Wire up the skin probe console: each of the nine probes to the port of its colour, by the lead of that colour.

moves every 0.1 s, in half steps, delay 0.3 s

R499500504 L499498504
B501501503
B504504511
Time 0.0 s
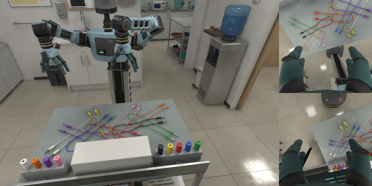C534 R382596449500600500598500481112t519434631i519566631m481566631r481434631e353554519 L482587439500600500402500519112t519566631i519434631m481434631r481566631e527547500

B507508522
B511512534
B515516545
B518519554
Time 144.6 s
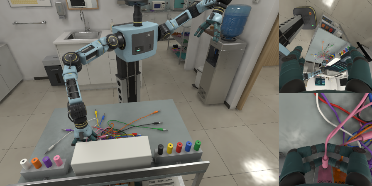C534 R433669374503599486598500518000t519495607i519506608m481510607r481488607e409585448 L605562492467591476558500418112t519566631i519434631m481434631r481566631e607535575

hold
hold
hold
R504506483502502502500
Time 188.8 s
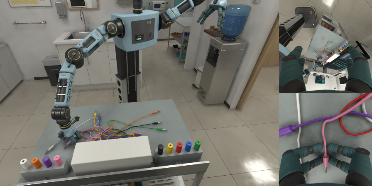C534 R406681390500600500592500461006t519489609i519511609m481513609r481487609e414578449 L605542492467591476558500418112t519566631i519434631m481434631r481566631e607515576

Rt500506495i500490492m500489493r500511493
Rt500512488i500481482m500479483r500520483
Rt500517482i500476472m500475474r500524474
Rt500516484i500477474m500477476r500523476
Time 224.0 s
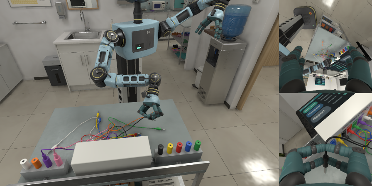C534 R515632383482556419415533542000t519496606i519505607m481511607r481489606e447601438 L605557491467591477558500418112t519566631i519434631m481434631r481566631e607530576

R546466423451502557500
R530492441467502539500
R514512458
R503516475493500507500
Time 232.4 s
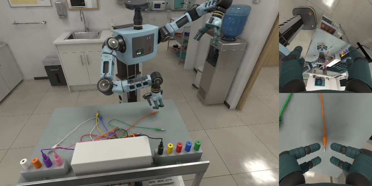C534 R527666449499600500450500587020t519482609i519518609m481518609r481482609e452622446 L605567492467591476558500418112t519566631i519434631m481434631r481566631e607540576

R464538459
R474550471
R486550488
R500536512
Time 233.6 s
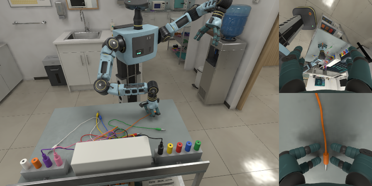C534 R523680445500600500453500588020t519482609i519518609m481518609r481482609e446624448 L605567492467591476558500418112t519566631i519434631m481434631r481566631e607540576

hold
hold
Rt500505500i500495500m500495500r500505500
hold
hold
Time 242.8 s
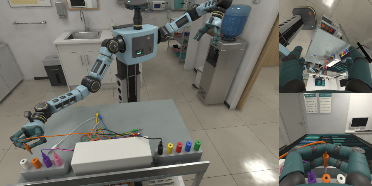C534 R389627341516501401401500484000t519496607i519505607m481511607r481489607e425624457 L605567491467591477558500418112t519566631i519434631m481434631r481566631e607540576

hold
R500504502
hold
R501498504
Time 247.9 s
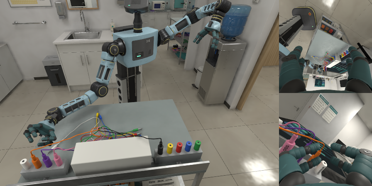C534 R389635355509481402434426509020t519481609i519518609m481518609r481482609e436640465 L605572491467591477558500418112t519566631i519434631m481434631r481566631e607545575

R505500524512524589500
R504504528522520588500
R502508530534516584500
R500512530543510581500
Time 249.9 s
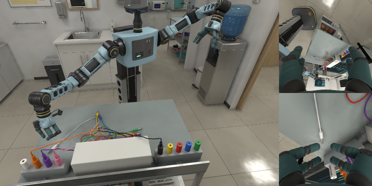C534 R388657377500598481588491453020t519481609i519518609m481518609r481482609e407617463 L605572491467591476558500418112t519566631i519434631m481434631r481566631e607545575

R499524506506498501500
R501514504
R500504502
hold
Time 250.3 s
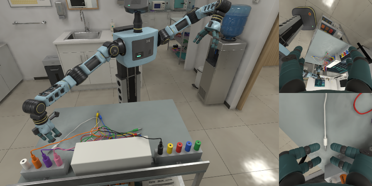C534 R386662379501600499591499458020t519481609i519518609m481518609r481482609e410607452 L605572491467591477558500418112t519566631i519434631m481434631r481566631e607545576

hold
hold
R503516508
R506536513
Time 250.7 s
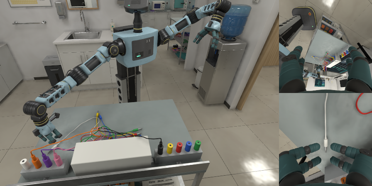C534 R386663379500600500591500459020t519481609i519518609m481518609r481482609e411607451 L605572491467591477558500418112t519566631i519434631m481434631r481566631e607545576

R508560517
R509570519
R506566517
R504556512
R503540506
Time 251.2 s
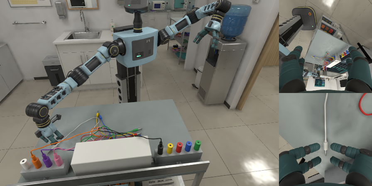C534 R387670380500600500591500459020t519481609i519518609m481518609r481482609e411611453 L605572491467591477558500418112t519566631i519434631m481434631r481566631e607545576

R503528504
hold
hold
hold
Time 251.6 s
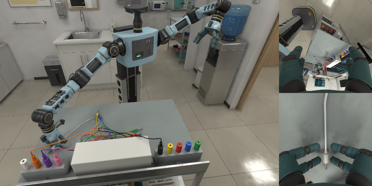C534 R388679381500600500591500459020t519481609i519518609m481518609r481482609e413614453 L605572491467591477558500418112t519566631i519434631m481434631r481566631e607545575

Rr500499500
hold
hold
Rt500505500i500495500m500495500r500505500
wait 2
Rt500505500i500495500m500496500r500504500
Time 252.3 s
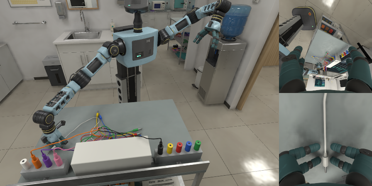C534 R388680382500600500591500459020t519482609i519518609m481518609r481482609e413614453 L605572491467591476558500418112t519566631i519434631m481434631r481566631e607545575

Ri500496501m500501501r500499501
Rt500504501i500496501
Rt500505500i500495500
Rt500505500i500495500
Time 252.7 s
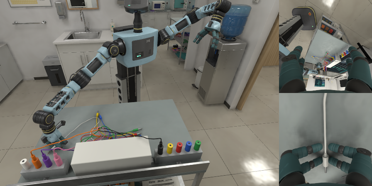C534 R388680382500600500591500459008t519488609i519512609m481513609r481487609e413614453 L605572491467591477558500418112t519566631i519434631m481434631r481566631e607545575

Rt500505500i500495500
Rt500505500i500495500
Rt500504497i500494496m500494497r500506497
Rt500510491i500484486m500483487r500517487
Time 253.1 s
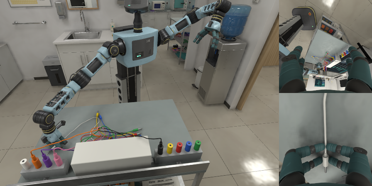C534 R388680382500600500591500459000t519492609i519508609m481514609r481486609e413614453 L605572491467591477558500418112t519566631i519434631m481434631r481566631e607545575

Rt500516483i500477474m500476476r500524476
Rt500516483i500476472m500476475r500524475
Ri500477473
Ri500478475r500522477
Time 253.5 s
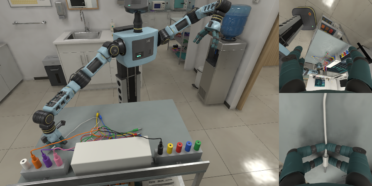C534 R388680382500600500591500459000t519495608i519507609m481512608r481488608e413614453 L605572491467591477558500418112t519566631i519434631m481434631r481566631e607545575

R500492502t500515485
R500476502498500500500
R500462502492506499500
R503454504479512497500
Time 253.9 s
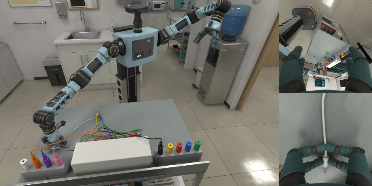C534 R388681382500600500591500459000t519496607i519505608m481511607r481489607e413614453 L605572491467591477558500418112t519566631i519434631m481434631r481566631e607545575

R506448503463522495500
R508440501445532494500
R508434499430540489500
R505430495423544484500
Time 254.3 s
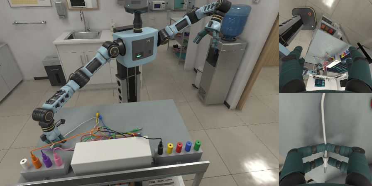C534 R389675381501600493589496455000t519496607i519505608m481511607r481489607e408617461 L605572491467591477558500418112t519566631i519434631m481434631r481566631e607545576

R505432493420544477500
R507434489419542471500
R506438485420540463500e575578560
R505438481423538456500
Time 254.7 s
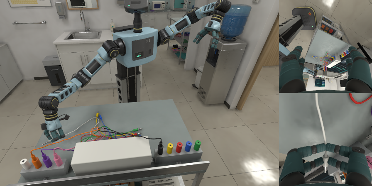C534 R390664379501589455577471443000t519496607i519505608m481511607r481489607e408629479 L605572491467591477558500418112t519566631i519434631m481434631r481566631e607545575

R503440477426534448500
R502440473429530441500
R500438468434524434500
R497436464440520430500
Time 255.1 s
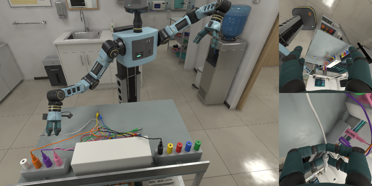C534 R391653376503560420553431450000t519496607i519505608m481511607r481489607e420641488 L605572491467591477558500418112t519566631i519434631m481434631r481566631e607545575

R493436461447514423500
R488436459454510417500
R484434456462504414500
R482432454470500411500
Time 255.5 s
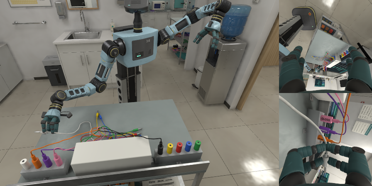C534 R391642370507525404515404476000t519496607i519505608m481511607r481489607e430645484 L605572491467591477558500418112t519566631i519434631m481434631r481566631e607545575

R477432453479496408500
R473434451489492407500
R469436450499490407500
R467438450510488408500
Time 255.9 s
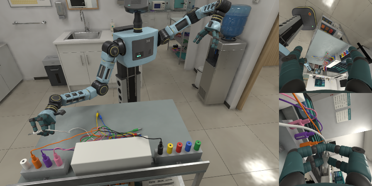C534 R388630362511499401465406497000t519496607i519505608m481511607r481489607e432642472 L605572491467591476558500418112t519566631i519434631m481434631r481566631e607545575

R465442450518490409500
R465448450524492410500
R467460450526494414500
R471474453525496418500
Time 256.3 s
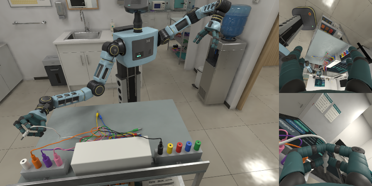C534 R384621354514492401426433495000t519496607i519505608m481511607r481489607e428636464 L605572491467591476558500418112t519566631i519434631m481434631r481566631e607545576

R480490458519498433500
R491508463512500458500
R500514472
R502512486
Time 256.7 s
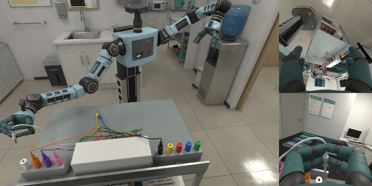C534 R378614345516497401403481485000t519496607i519505608m481511607r481489607e421624455 L605572491467591476558500418112t519566631i519434631m481434631r481566631e607545576

hold
R500500502
hold
hold
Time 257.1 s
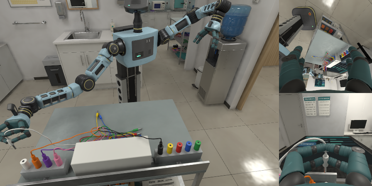C534 R377615339516499401401500484000t519496607i519505608m481511607r481489607e419618451 L605572491467591477558500418112t519566631i519434631m481434631r481566631e607545576

hold
R501508504e504510497 L501510504e500510498
R501524504e502526498 L501526504e500526498
R501544504e502542498 L501546504e502544500
R500556502e500550498 L501558504e502554500
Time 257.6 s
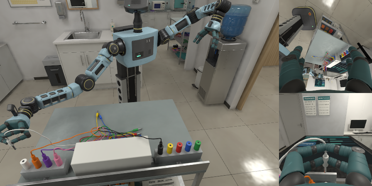C534 R377616339516500401401500484000t519496607i519505608m481511607r481489607e419618451 L605572491467591477558500418112t519566631i519434631m481434631r481566631e607545576

R500560502e502554498 L501562504e502558500
R500554502e500556500 L501558504e500556498
R501542504e500554500 L501544504e497550496
Re500536500 Le497532494
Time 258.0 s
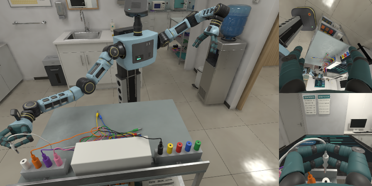C534 R377624339516500401401500484000t519496607i519505608m481511607r481489607e419623451 L605580491467591477558500418112t519566631i519434631m481434631r481566631e607551576

R501508504
L501502504
L501502504
hold
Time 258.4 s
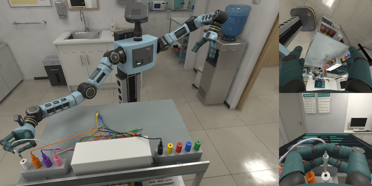C534 R377631339516500401401500484000t519496607i519505608m481511607r481489607e419632451 L605587491467591477558500418112t519566631i519434631m481434631r481566631e607560576

hold
hold
R502506498505500503500
R503514492507500507500
R503520492507500507500
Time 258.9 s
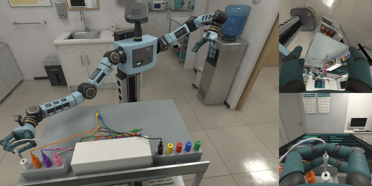C534 R377631339516500401401500484000t519496607i519505608m481511607r481489607e420633451 L605587491467591477558500418112t519566631i519434631m481434631r481566631e607560576

R504520497
R502518502
R501516504
R501516504
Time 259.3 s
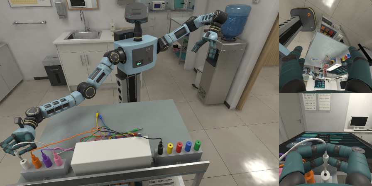C534 R378633338516503401401497484000t519496607i519505608m481511607r481489607e419631450 L605587491467591477558500418112t519566631i519434631m481434631r481566631e607560576

R501514504
R500510502
hold
hold
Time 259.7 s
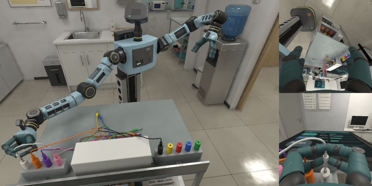C534 R378637338516504401401497484000t519496607i519505608m481511607r481489607e419631450 L605587491467591477558500418112t519566631i519434631m481434631r481566631e607560576

hold
R501506504
R501514504
R503522504
R502526502
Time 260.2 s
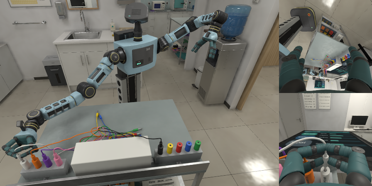C534 R378638338516504401401497484000t519496607i519505608m481511607r481489607e419631450 L605587491467591477558500418112t519566631i519434631m481434631r481566631e607560576

R500526502
R500528502
R502530500t500514486
R500528498
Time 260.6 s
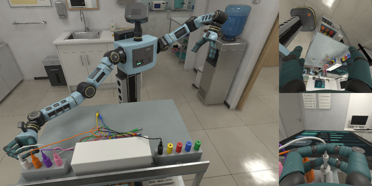C534 R378640338516503401401497484000t519496607i519505608m481511607r481489607e419630450 L605587492467591476558500418112t519566631i519434631m481434631r481566631e607560576

R500520500
hold
hold
L495498497
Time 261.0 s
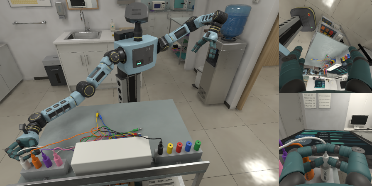C534 R377643338516503401401496484000t519496607i519505608m481511607r481489607e418628449 L605587492467591476558500418112t519566631i519434631m481434631r481566631e607560575

hold
hold
R502508500t500512488i500480478m500479479r500521479
R502502500t500503495i500491490m500488490r500512490
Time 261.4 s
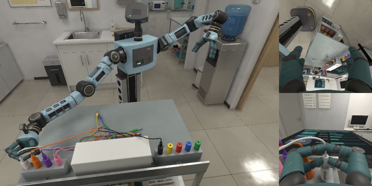C534 R378643338516504401401496484000t519496607i519505608m481511607r481489607e418628449 L605587492467591476558500418112t519566631i519434631m481434631r481566631e607560575

Rt500491501i500507499m500501499r500499499
R500500500t500487503i500513502m500507502r500493502
R500500502t500486503i500514502m500507502r500492502
R499500506i500512502m500507502r500493502
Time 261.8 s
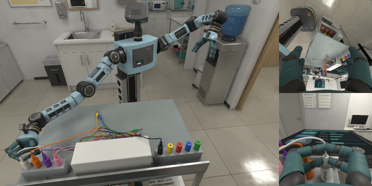C534 R378643338516504401401497484000t519495606i519505607m481512607r481489607e418629449 L605587492467591476558500418112t519566631i519434631m481434631r481566631e607560575

R497498523t500497500i500505501m500503501r500497501
R494496543i500501500
R493496555i500499500m500499500r500501500
R492496556t500501500
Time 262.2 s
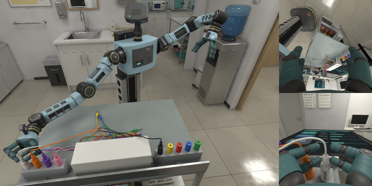C534 R378644338516504401401497484022t519480609i519519609m481519609r481481609e419630449 L605587491467591477558500418112t519566631i519434631m481434631r481566631e607560575

R493498539i500499500
hold
hold
R501498504
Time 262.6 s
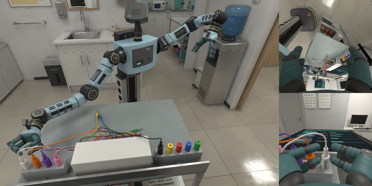C534 R376643347516504401401497484021t519482609i519519609m481518609r481482609e421640456 L605587491467591477558500418112t519566631i519434631m481434631r481566631e607560575

hold
hold
hold
R500494502 L501496504
R500486502e498486500 L501488504e500488498
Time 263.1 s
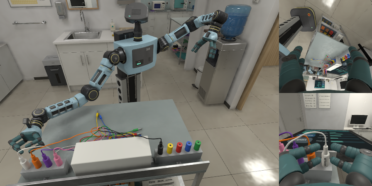C534 R376643347516504401401497484020t519482609i519518609m481518609r481482609e421640457 L605587491467591477558500418112t519566631i519434631m481434631r481566631e607560575

R500470502e498472500 L501472504e500472498
R501454504e500458500 L501456504e500456498
R501440504e500450500 L501442504e499448496
R501434504e500446500 L501436504e499444496
R500434502e500444500 L500438502e499442496
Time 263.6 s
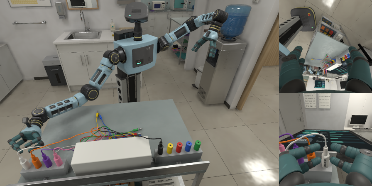C534 R376641347516504401401497484020t519482609i519518609m481518609r481482609e421637457 L605584491467591477558500418112t519566631i519434631m481434631r481566631e607557575

R500440502e500444500 L500442502e500444498
R500444502e500446500 L500446502e500444498
R501446504e500448500 L501448504e500446500
R501446504e500448500 L501448504e500448500
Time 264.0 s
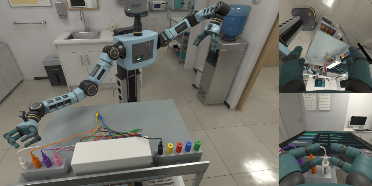C534 R376631347516504401401497484020t519482609i519518609m481518609r481482609e421630457 L605575491467591477558500418112t519566631i519434631m481434631r481566631e607549575

R501444504e500448500 L501446504e500448498
R501444504e500448500 L501446504e500448498
R500446502e500448498 L501450504e500448500
R500448502e500448498 L499450504e500450500
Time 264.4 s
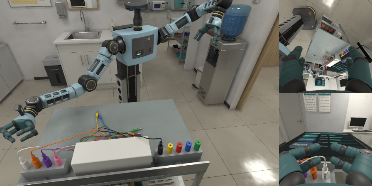C534 R376621347516504401401497484020t519482609i519518609m481518609r481482609e420619457 L605565491467591477558500418112t519566631i519434631m481434631r481566631e606538575

R500452502e502448498 L501454504e502452500
R501460504e502448500 L501462504e502454502
R501474504e502464500 L501476504e502468502
hold
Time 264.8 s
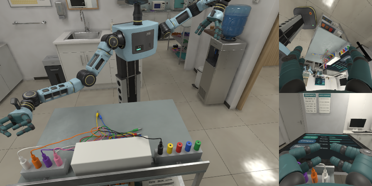C534 R376613347516504401401497484020t519482609i519518609m481518609r481482609e420612457 L605557491467591477558500418112t519566631i519434631m481434631r481566631e606531575

hold
hold
R504498516508498499500
R509504533516496496500
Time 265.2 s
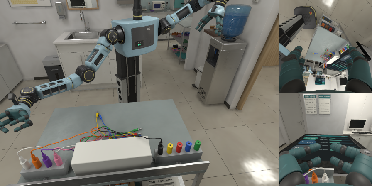C534 R376609347516504401401497484020t519482609i519518609m481518609r481482609e421605457 L605552491467591477558500418112t519566631i519434631m481434631r481566631e607525576

R527518561531490492500
R544532583544484486500
R563546602558482484500
R574554613567480487500
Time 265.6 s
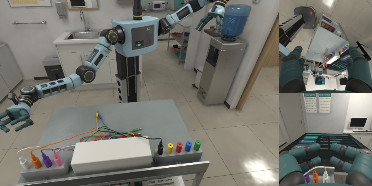C534 R377609350517509402402499483020t519482609i519518609m481518609r481482609e420609461 L605552491467591477558500418112t519566631i519434631m481434631r481566631e607525576

R581560618573482490500
R583560620574484494500
R581562622574488498500
R579562622573490502500
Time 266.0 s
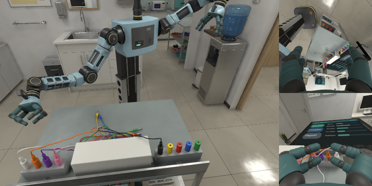C534 R386616364527534410404512476020t519482609i519518609m481518609r481482609e419615471 L605552491467591477558500418112t519566631i519434631m481434631r481566631e607525576

R580560624572492508500
R578560625568494511500
R578560627564496513500
R576560627559496516500e487498568
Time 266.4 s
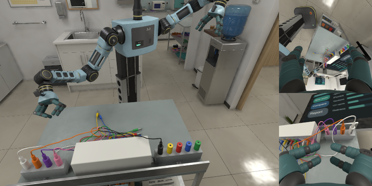C534 R400628384533567433405524478020t519482609i519518609m481518609r481482609e417618483 L605552491467591477558500418112t519566631i519434631m481434631r481566631e607525575

R574562629553498521500e473482580
R572564629549500521500e463470586
R569566632544502524500e478474586
R567568632538504525500e495482581
